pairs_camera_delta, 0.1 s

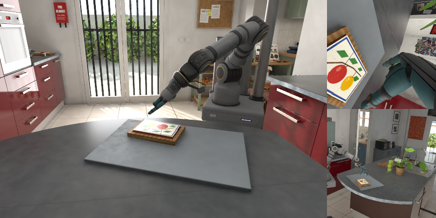R -21 -9 803, -51 53 68, -53 42 -73, 60, tips 13 -11 103, 13 88 104, 5 36 62. Base. Camera 401, 1 -94 -35

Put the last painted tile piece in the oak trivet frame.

position x=+19 y=-46 z=+2 rotation rx=+0.2 ry=+0.2 rz=+0.0 thumb thumb_x=+0 thumb_y=+0 thumb_z=+0 index index_x=+0 index_y=+1 index_z=-1 middle middle_x=+0 middle_y=+0 middle_z=+0 | base forward=+0 left=+0 turn_left=+0.0
